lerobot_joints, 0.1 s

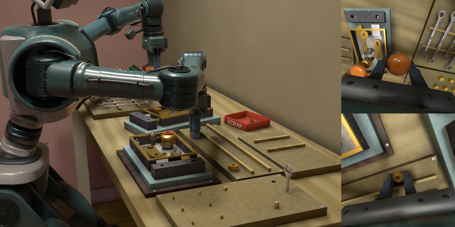R joints 85 22 -88 100 -95 92 -107, 427 -41 13, 0 -1 -100, -8 100 -1, 24. L joints 108 62 -87 126 -71 101 -102, 340 232 148, 0 0 -100, -20 98 0, 51. Torso joints 327. Base. Camera 201 -1373 460, 11 96 -27, 99 -13 -3
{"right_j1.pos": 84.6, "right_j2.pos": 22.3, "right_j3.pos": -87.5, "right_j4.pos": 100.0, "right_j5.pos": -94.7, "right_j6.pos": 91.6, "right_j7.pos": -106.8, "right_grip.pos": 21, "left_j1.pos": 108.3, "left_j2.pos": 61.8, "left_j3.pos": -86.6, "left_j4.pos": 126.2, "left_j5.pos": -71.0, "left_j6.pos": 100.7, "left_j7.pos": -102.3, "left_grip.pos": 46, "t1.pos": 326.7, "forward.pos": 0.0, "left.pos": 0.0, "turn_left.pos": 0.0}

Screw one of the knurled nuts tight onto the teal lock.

{"right_j1.pos": 84.7, "right_j2.pos": 22.3, "right_j3.pos": -87.4, "right_j4.pos": 100.1, "right_j5.pos": -94.6, "right_j6.pos": 91.8, "right_j7.pos": -106.8, "right_grip.pos": 11, "left_j1.pos": 108.4, "left_j2.pos": 61.8, "left_j3.pos": -86.5, "left_j4.pos": 126.1, "left_j5.pos": -70.9, "left_j6.pos": 100.7, "left_j7.pos": -102.3, "left_grip.pos": 37, "t1.pos": 326.8, "forward.pos": 0.0, "left.pos": 0.0, "turn_left.pos": 0.0}
